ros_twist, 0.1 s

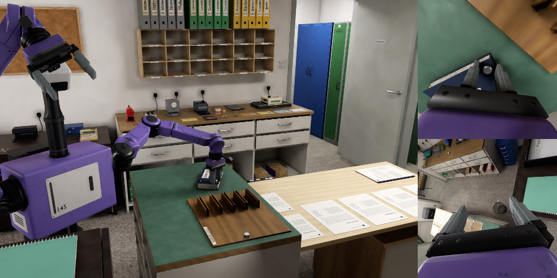R 419 -128 676, 73 13 -67, -19 -90 -38, 94. L 199 735 54, 0 0 -100, -17 -99 0, 36. Base. Camera 1167 -564 782, -59 75 -30, 79 61 -1

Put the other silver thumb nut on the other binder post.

right_twist: {linear: {x: 0.000, y: 0.000, z: 0.000}, angular: {x: 0.00, y: 0.00, z: 0.00}}
right_gripper: {position: 0.094}
left_twist: {linear: {x: 0.032, y: -0.030, z: 0.147}, angular: {x: 0.00, y: 0.00, z: 0.09}}
left_gripper: {position: 0.036}
cmd_vel: {linear: {x: 0.000, y: 0.000}, angular: {z: 0.00}}
